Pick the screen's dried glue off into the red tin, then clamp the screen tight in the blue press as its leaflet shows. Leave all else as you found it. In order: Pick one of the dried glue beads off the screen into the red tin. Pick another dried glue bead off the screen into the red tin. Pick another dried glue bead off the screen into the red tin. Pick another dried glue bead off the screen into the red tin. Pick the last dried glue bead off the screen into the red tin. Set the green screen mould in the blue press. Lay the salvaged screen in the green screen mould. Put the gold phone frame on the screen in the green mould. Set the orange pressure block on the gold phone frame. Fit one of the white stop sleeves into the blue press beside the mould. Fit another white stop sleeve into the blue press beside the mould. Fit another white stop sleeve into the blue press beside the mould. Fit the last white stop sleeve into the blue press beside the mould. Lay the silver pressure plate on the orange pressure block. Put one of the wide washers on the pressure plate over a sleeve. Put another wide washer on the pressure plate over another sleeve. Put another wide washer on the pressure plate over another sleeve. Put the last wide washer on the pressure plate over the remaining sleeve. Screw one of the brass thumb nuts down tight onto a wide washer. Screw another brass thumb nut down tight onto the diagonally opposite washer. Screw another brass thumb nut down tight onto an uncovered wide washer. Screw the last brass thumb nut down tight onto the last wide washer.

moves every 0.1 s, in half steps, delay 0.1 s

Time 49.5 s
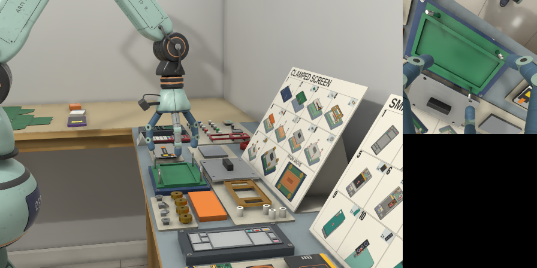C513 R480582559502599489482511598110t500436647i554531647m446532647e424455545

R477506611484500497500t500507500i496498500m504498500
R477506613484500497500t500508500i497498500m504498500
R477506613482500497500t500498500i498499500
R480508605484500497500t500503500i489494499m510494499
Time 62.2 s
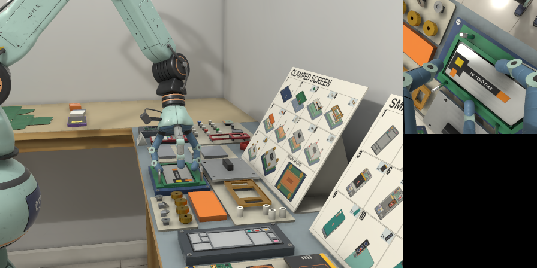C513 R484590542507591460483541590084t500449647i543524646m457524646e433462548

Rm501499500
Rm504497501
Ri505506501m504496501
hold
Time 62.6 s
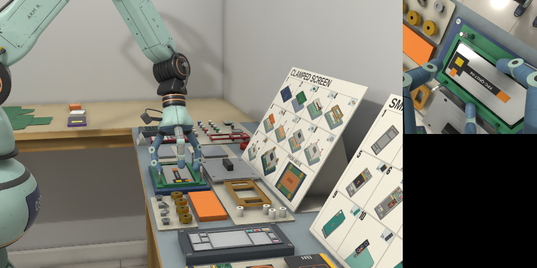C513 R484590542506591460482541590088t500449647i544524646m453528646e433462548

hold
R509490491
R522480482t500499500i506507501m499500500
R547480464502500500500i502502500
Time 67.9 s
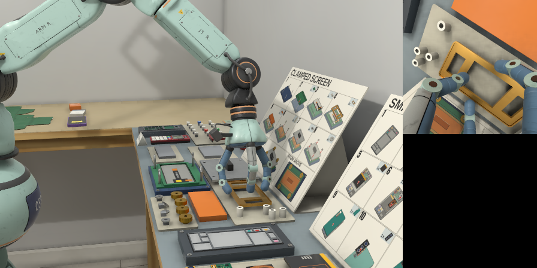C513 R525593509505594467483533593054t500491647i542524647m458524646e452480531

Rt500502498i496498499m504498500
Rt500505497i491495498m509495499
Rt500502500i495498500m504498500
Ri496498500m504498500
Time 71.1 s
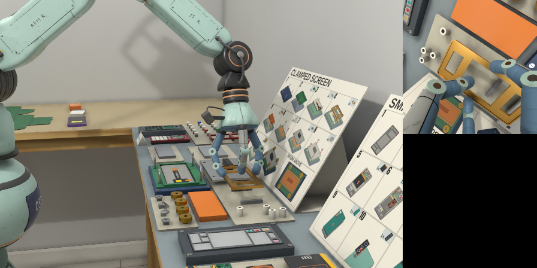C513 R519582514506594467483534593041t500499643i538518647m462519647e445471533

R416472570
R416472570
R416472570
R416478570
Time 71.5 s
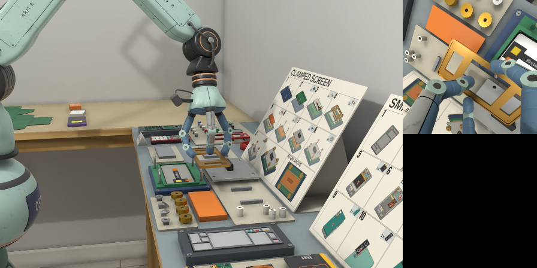C513 R501576528506594467483534592041t500499643i538518647m462519647e432460539

R427504560
R438534551
R465562531
R489574511
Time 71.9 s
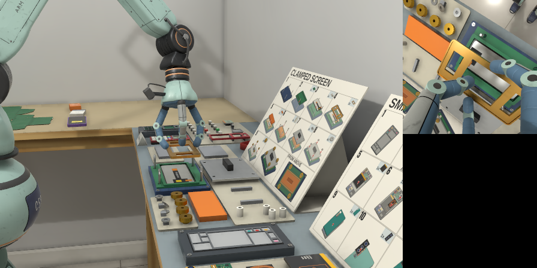C513 R485576541506594466483534592041t500499643i538518647m462519647e424455543

R500558500
R500530500
R500510500
hold
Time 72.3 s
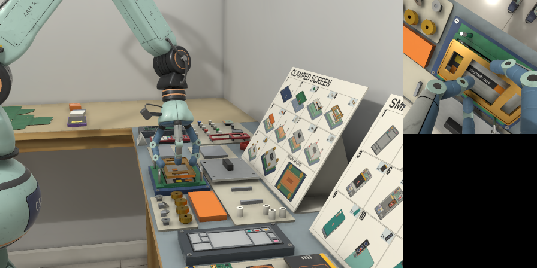C513 R483588543505594467483534592041t500499643i538518647m462519647e430460546

hold
R500500500
hold
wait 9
R500506500498500498500
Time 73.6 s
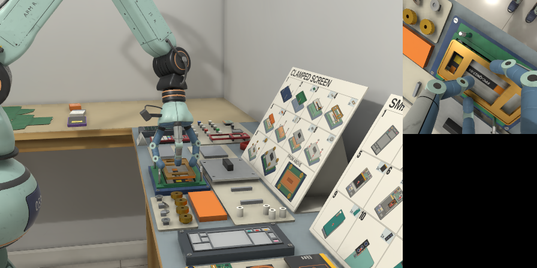C513 R483588543505594467483534593041t500499643i538518647m462519647e430460546

R502510500498500496500
R500510500
R500508498
hold
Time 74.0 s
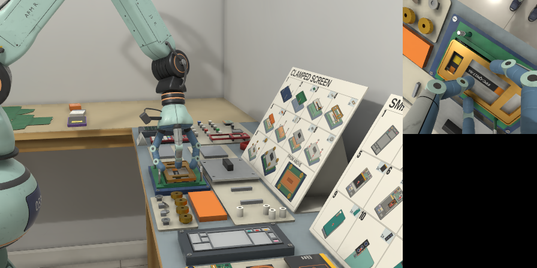C513 R484590543507594466483535592041t500499643i538518647m462519647e431460547

R500502500
R498502502
hold
R498502502500500502500
R498502502
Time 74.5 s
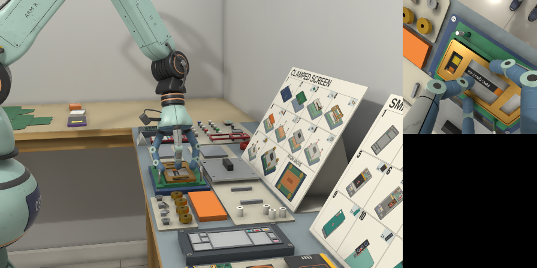C513 R483590543507594466483535592041t500499643i538518647m462518646e431461547

R498504502502500504500i491499498
hold
R502502498
Rt500499500m509499498
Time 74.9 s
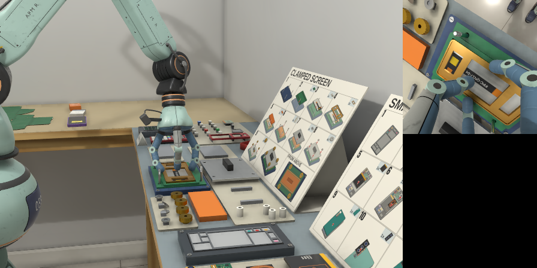C513 R483591543505594467482534593041t500499643i538518646m462518647e432461547

Rt500488503i495501499m505501499
Rt500471505i501505500m499504500
R502500500t500456503i506507500m494507500
Rt500466501i506507500m494508500
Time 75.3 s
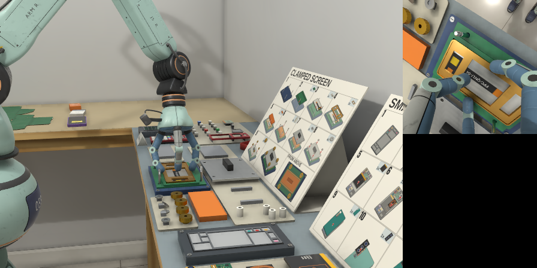C513 R483591543505594467482534593049t500487646i538519646m462519646e432461547

Rt500477498i507506500m494506500
R500502500t500490499i505505500m495505500
Rm495505501
hold
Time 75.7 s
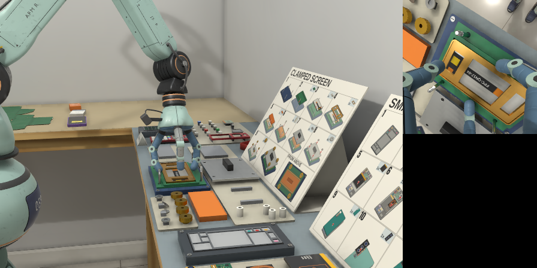C513 R483591543505594467483533593083t500450646i544525646m457524646e432461546

Ri503503501
Ri501501501m496505501
Ri499499500
Ri498498500
Ri498498500
hold
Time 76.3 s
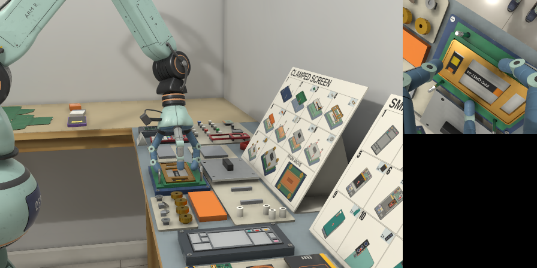C513 R483591543505594467483533593086t500449647i545526647m457524647e432461546

R500500500m495506500
R500478498500504500500
R502458494502512498500t500505500i496498500m502500500
R507460483511538491500m506495500
R512476469517564483500t500505500i496498500m508494500
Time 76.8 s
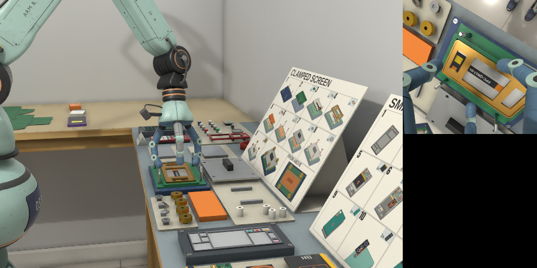C513 R484586542505594468487533594088t500450647i544525647m453529647e429459545

R515490463520578481500i497498500m503497500
R517496461521582484500i499499500
R515498461521580488500t500505499i494496499m505497499
R515498463519580489500t500501500i499499500m502498500
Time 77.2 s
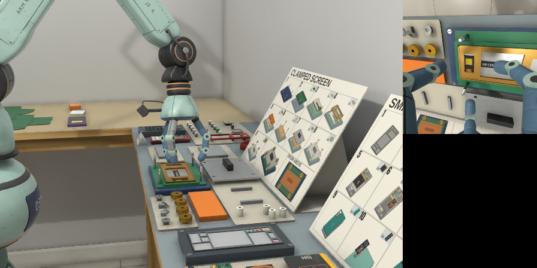C513 R487583536502598479541518589077t500454647i540523647m459524647e428457539

R515500463519580491500t500499500m501499500
R515500463518580495500i502501500
R515500463518582497500
R515500463516582499500
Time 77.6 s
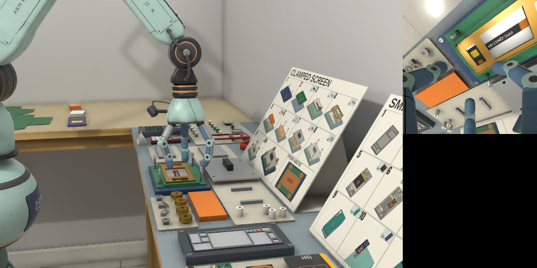C513 R490583528500600493586504551074t500455646i539522647m461523647e430457532

R515500463516582503500
R515500463518582505500
R517500461515582507500
R515500461515582511500
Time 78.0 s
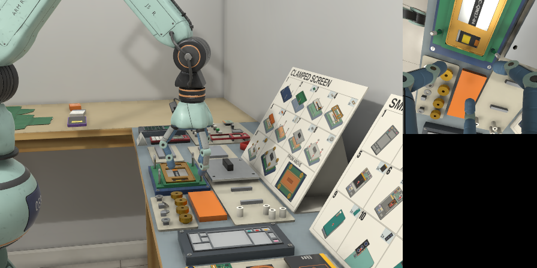C513 R493583520498600506600503492074t500455646i539522647m461523647e433460526

R515500463515580513500
R515500463515580515500
R515500463515580519500
R515502463514580521500
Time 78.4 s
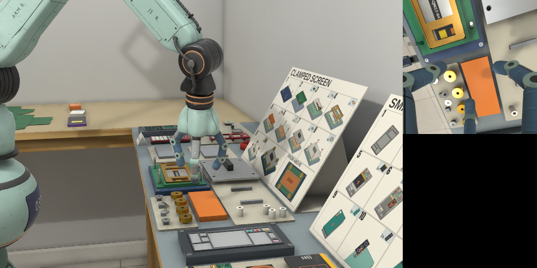C513 R497582513496598520576516437074t500455646i539523647m461523647e437463519

R515510465512576523500
R515520467510570525500
R510534479507544517500
R505542490504520506500
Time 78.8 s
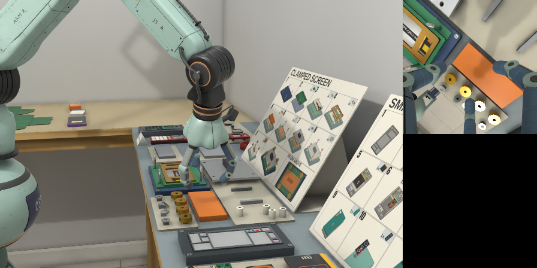C513 R500584505493595532526533409074t500455646i539523647m461523647e442470511

R500530498
hold
hold
hold
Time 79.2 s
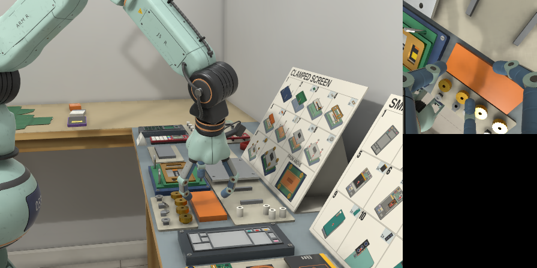C513 R500590504493594534516535408074t500455646i539523647m461523647e445474509

R500510502
R502520502
R502522500
R500516500
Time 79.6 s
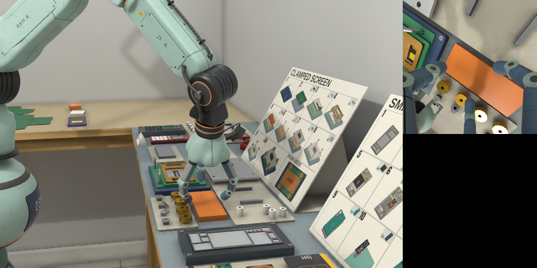C513 R500592504493594534517535408074t500455646i539523647m461523647e445475509

hold
R500502500
hold
Rt500505500i496498500m504497500
hold
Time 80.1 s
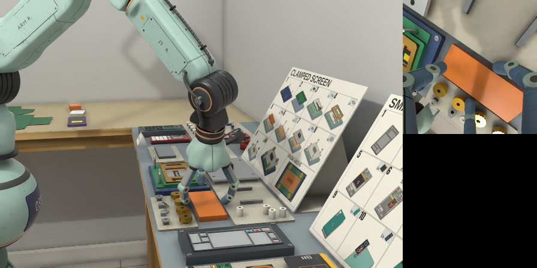C513 R500594504494594534517535408074t500455646i539523647m461523647e446476508

Rt500505500i496498500m504497500
Rt500505500i496498500m505498500
Rt500505500i496498500m505498500
Rt500505500i496497500m505498500
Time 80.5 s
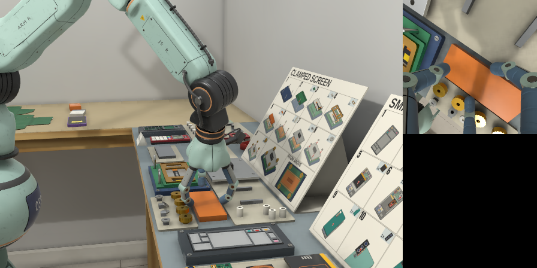C513 R500594504494594534517534408064t500460646i535520647m465520647e446476508

Rt500505500i499500500m500500499
Rt500505500m499501500
Rt500505500i500501500m499501500
Rt500505500
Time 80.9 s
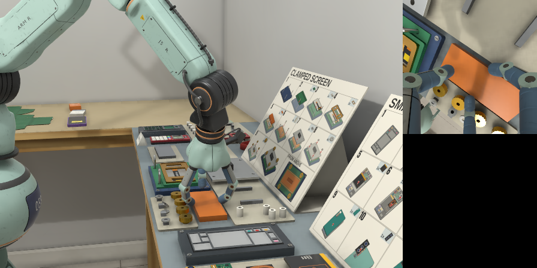C513 R500594504494594534517534408058t500467646i534519647m466519646e446476508

Rt500505500
Rt500505500
Rt500505500
Rt500505500
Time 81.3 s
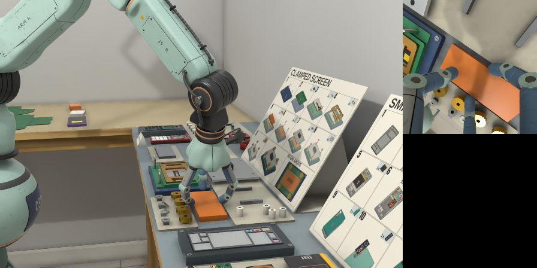C513 R500594504494594534517534408054t500473646i534519647m466519647e446476508

Rt500505500
Rt500505500
Rt500505500
Rt500505500
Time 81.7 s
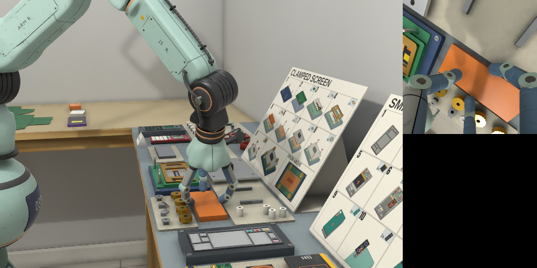C513 R500594504494594534517534408050t500479646i534519647m466519647e446476508

Rt500505500
Rt500505500
Rt500505500
Rt500505500
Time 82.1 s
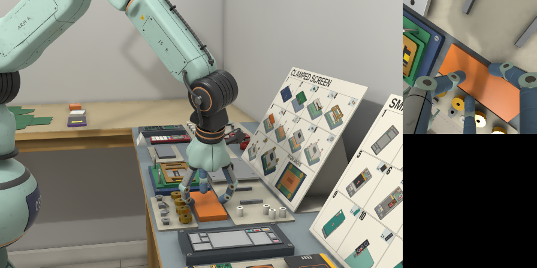C513 R500594504494594534517534408046t500485647i534519647m466519647e446476508

Rt500505500
Rt500505500
Rt500505500
Rt500502500i499499500m501500500
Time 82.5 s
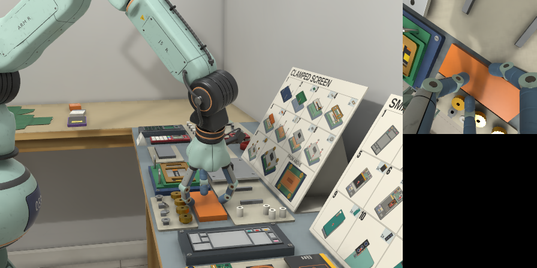C513 R500594504494594534517534408042t500491647i534519647m466519647e446476508

Rt500503498i493496499m507496499
Rt500507496i487493497m513493497
Rt500511493i481490494m519490494
Rt500510494m518491494
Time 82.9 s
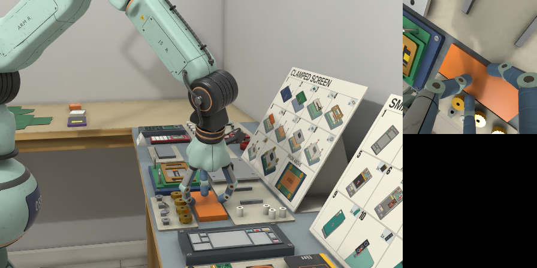C513 R500594504494594534517534408034t500496645i532517646m468517646e446476508

Rt500505497i482493494
hold
hold
hold
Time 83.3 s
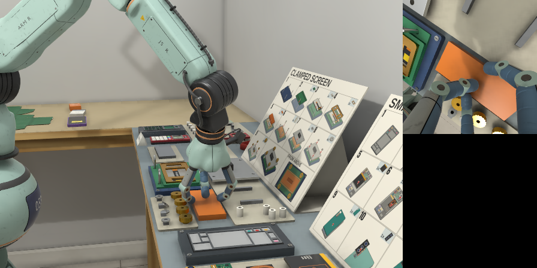C513 R500595504494594534517535408033t500505640i532512646m468512646e446476508

hold
hold
hold
hold
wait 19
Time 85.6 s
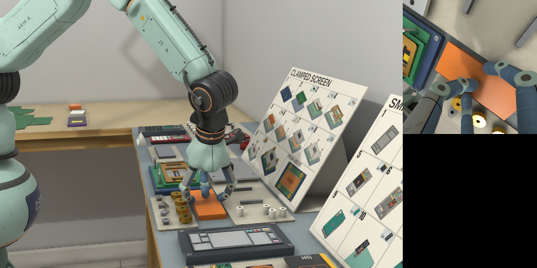C513 R500595504494594534517535408032t500505640i532512646m468512646e446476508

hold
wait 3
R500480500
R500456500
R498430504
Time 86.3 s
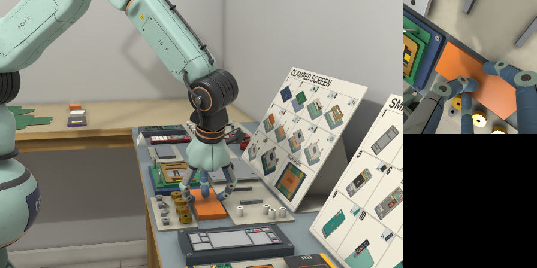C513 R501593504494594534517535408032t500505640i532512646m468512646e446475509

R493414515
R480434549
R468464580498500500500
R462490597
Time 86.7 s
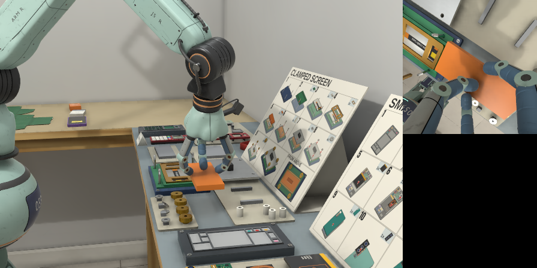C513 R499578509494594534517534408032t500505640i532512646m468512646e438466513

R460502599
R460506599
R460506599
R462508597
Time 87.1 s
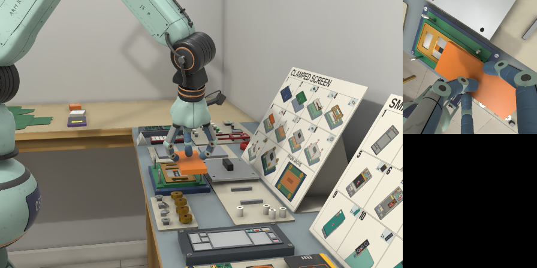C513 R490578530494594532517533407032t500505640i532512646m468511646e432459523

R465512592
R475526560
R488536527
R497526508
